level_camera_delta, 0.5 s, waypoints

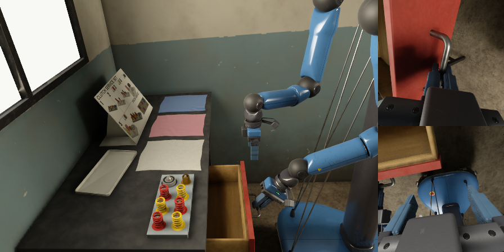R 207 715 1056, 0 100 0, 8 0 100, 94. L 185 835 854, -65 76 5, 76 65 -6, 10. Base. Camera 1545, -5 48 88, 100 9 0

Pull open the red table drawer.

R500500500 L518502499500500499490 B500500500
